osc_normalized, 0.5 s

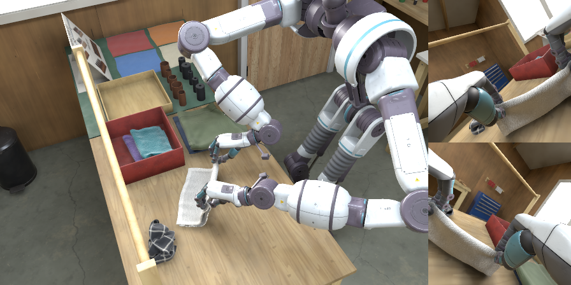R 546 27 101, 44 -19 -88, 79 -38 48, 0, tips 19 43 154, 26 64 155, 5 60 154. L 653 214 99, 40 -27 -88, -74 48 -48, 0, tips 23 -48 152, 30 -70 154, 6 -67 153. Base. Camera 868 1005 1221, -22 -67 -71, -94 35 -4

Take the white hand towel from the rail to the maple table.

[-0.240, 0.137, -0.233, -0.011, -0.009, 0.002, 1.00, 0.000, 0.000, 0.000, 0.000, 0.000, 0.000, 0.000, 0.000, 0.000, -0.245, 0.144, -0.230, -0.012, -0.018, 0.001, 0.99, 0.000, 0.000, 0.000, 0.000, 0.000, 0.000, 0.000, 0.000, 0.000, 0.000, 0.000, 0.000]
